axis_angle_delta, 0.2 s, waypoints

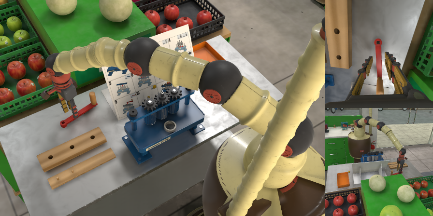R 733 383 59, 0 0 -100, 99 16 0, 40. Base. Camera -172 575 1233, 48 -36 -80, -56 -83 3

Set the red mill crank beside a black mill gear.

position: -0.2 -0.3 -0.4; rotation: 0.96 0.27 -0.07 0.2
base: 0.0 0.0 0.0
